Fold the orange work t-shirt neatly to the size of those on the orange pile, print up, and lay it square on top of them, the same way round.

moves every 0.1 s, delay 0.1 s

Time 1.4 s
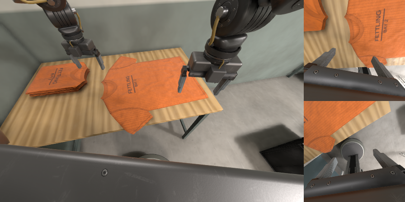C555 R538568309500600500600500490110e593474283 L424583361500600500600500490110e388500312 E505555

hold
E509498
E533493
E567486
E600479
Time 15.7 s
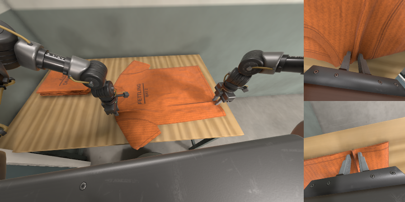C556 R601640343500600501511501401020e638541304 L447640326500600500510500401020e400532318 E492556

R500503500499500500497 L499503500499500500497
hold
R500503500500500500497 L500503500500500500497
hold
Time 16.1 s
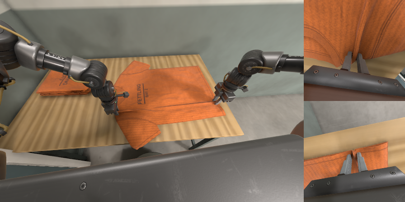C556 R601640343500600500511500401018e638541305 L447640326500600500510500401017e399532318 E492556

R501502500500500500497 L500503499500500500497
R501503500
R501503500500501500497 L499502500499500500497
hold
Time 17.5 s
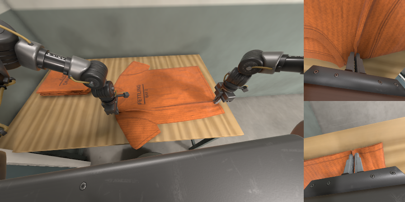C556 R601640343500600500510500401005e638541304 L447640326500600500510500401005e400532318 E492556

hold
hold
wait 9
R500503500500500499490 L499503500499500500490
hold
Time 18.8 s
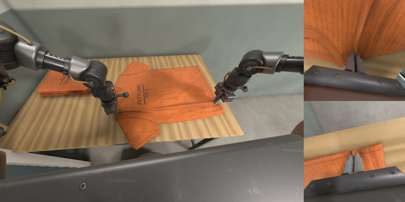C556 R601640343500600500510500401005e638541304 L447640325500600501510501401004e399532318 E492556

hold
L499502500
R501500501 L499500501
R501496502 L499496502
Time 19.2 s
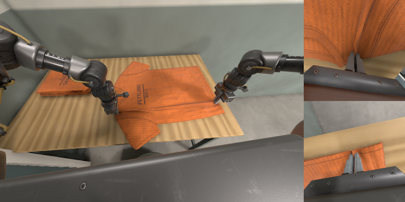C556 R601640343501600501510501401004e638541305 L447640325501600500510500400004e399532317 E492556

R500492503 L499491503500499501500
R499487503 L499486504
R499483505 L499483506
R499480508499500500500 L498481508
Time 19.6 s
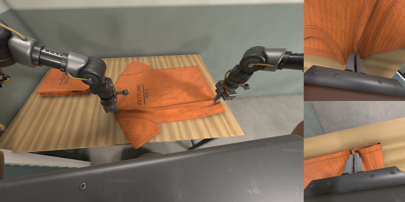C556 R601636344501600501510500401004e638540304 L447635327500600500511500401004e399529317 E492556

R499478511 L498479511
R499477512 L498477512
R499476512 L498476513
R498476513 L498476513e501480494
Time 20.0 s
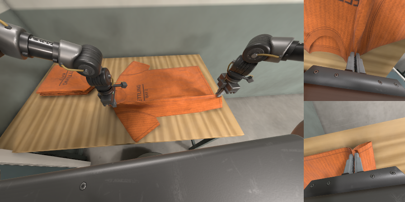C556 R600626348500600500510500401004e637536305 L446626331500600500511500401004e398523314 E492556

R498475515 L498476515
R499476515 L498477515
R499477516 L498477516
R498478516e489485508 L498477517
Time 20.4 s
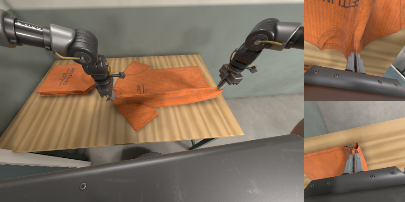C556 R600616354500600500510500401004e634531307 L445616337500600500511500401004e399516312 E492556

R497477518e486481509 L498477518
R498477518e484478509 L497478519
R498478519e484481509 L497479520
R498479520e484484509 L497479520
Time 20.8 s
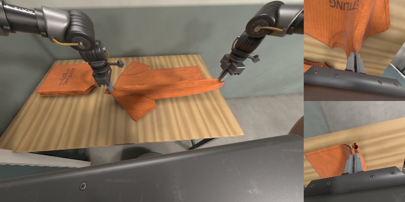C556 R599606363500600500510500401004e627522311 L444606346500600500511500401004e401509310 E492556

R498479521e480482511 L497479521
R498479522e478481511 L497479522
R498479523 L497480522
R498481523 L497481523
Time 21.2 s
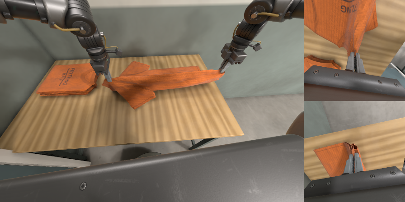C556 R598598371500600499510499401004e620516315 L443598354500600500511500401004e404506310 E492556

R497482524 L497481525
R497482525 L496482525
R497483526e466489515 L497483526
R497483527e462490516 L497483526
